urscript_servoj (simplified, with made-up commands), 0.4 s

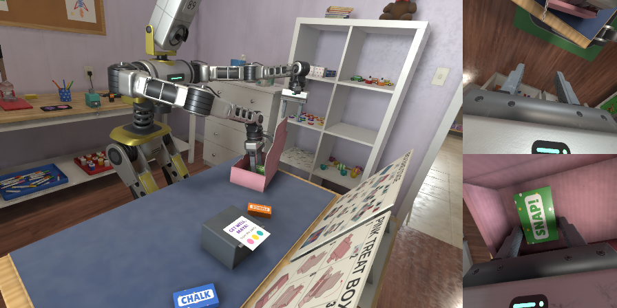R joints 86 0 -107 71 -100 69 75, 499 50 30, 21 0 -98, 0 -100 0, 68. L joints 95 31 -81 61 -92 103 -60, 567 234 225, 0 0 -100, -100 0 0, 56. Torso joints 342. Base. Camera 737 -869 494, -33 85 -41, 91 41 11
right: servoj([1.5058, 0.0014, -1.8712, 1.2360, -1.7481, 1.2011, 1.3089])
right: rq_move(96)
left: servoj([1.6593, 0.5378, -1.4079, 1.0613, -1.6053, 1.7910, -1.0424])
left: rq_move(126)
set_torso([0.342])
set_base([0.000, 0.000, 0.0000])

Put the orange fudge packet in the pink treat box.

right: servoj([1.6870, 0.1076, -1.8405, 1.5137, -1.8245, 1.2643, 1.4698])
set_base([0.000, 0.000, -0.0002])
